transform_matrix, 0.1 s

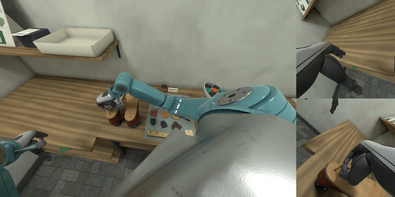R 489 -98 175, 6 7 -100, 76 64 9, 0, tips 18 37 106, 19 53 108, 7 43 66. L 482 184 187, 0 0 -100, -100 0 0, 96, tips 15 12 123, 21 -106 124, 4 -106 125. Base. Head -42 49. Camera 109 -52 628, 48 -44 -76, -67 -74 0
right matrix: -0.648 0.760 0.056 0.489 0.762 0.644 0.066 -0.098 0.014 0.085 -0.996 0.175; gripper: 0.000; thumb: 0.018 0.037 0.106; index: 0.019 0.053 0.108; middle: 0.007 0.043 0.066
left matrix: 0.000 -1.000 0.000 0.482 -1.000 0.000 0.000 0.184 0.000 0.000 -1.000 0.187; gripper: 0.096; thumb: 0.015 0.012 0.123; index: 0.021 -0.106 0.124; middle: 0.004 -0.106 0.125
base: 0.000 0.000 0.000
head: -0.739 0.859

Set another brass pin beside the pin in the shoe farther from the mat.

right matrix: -0.647 0.760 0.056 0.489 0.762 0.644 0.066 -0.098 0.014 0.086 -0.996 0.170; thumb: 0.018 0.039 0.105; index: 0.019 0.051 0.106; middle: 0.006 0.043 0.066
head: -0.737 0.859
